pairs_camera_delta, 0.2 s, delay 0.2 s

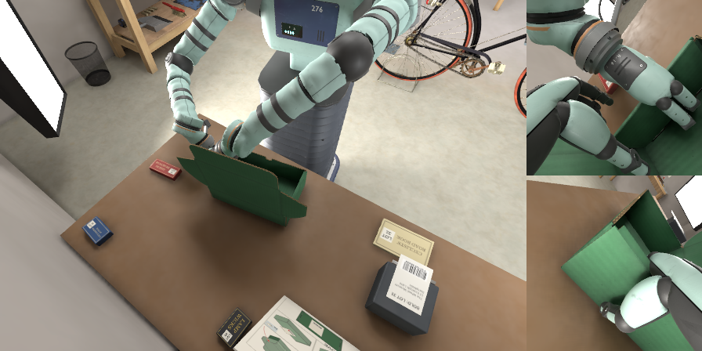R -119 -12 914, 5 64 76, 89 31 -32, 4, tips 12 32 101, 18 48 102, 3 49 102. L -138 -10 822, -3 68 74, 89 35 -29, 56, tips 12 8 104, 13 -85 105, 5 -37 63. Base. Camera 761, -5 -56 -83

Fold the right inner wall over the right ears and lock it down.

R: position x=+2 y=+6 z=+8 rotation rx=+0.1 ry=+0.1 rz=-0.4 grip=-4 thumb thumb_x=+3 thumb_y=+20 thumb_z=-9 index index_x=-1 index_y=-8 index_z=-4 middle middle_x=+0 middle_y=-1 middle_z=+0 | L: position x=+1 y=+23 z=+33 grip=-1 thumb thumb_x=+0 thumb_y=+0 thumb_z=+0 index index_x=+0 index_y=+1 index_z=+0 middle middle_x=+0 middle_y=+0 middle_z=+0 | base forward=+0 left=+0 turn_left=+0.0
